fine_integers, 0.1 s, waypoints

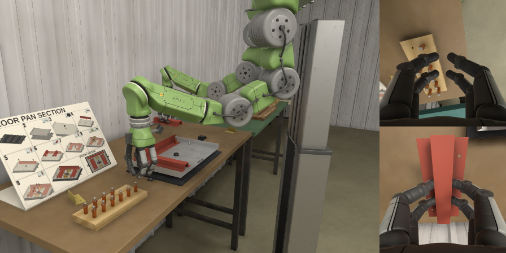R 528 -373 961, 1 -1 -100, 36 93 -1, 23, tips 19 -19 146, 18 21 146, -18 20 146, -18 -19 146. L 464 342 970, 0 0 -100, -80 61 0, 14, tips 19 15 146, 18 -15 147, -18 -14 146, -18 14 146. Base. Camera 212 1151 1352, 12 -96 -27, -99 -13 2
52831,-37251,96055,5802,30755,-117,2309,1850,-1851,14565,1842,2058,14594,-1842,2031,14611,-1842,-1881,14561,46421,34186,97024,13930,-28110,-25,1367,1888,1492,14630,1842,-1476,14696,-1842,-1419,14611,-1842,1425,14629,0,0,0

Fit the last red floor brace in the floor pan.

51590,-31957,96074,5972,30803,-20,825,1891,895,13096,1942,-2040,12097,-1742,-2168,12111,-1742,2120,12261,46391,34118,97068,13895,-28147,-49,1370,1893,1539,14728,1842,-1446,14685,-1842,-1428,14607,-1842,1434,14625,26,-15,5
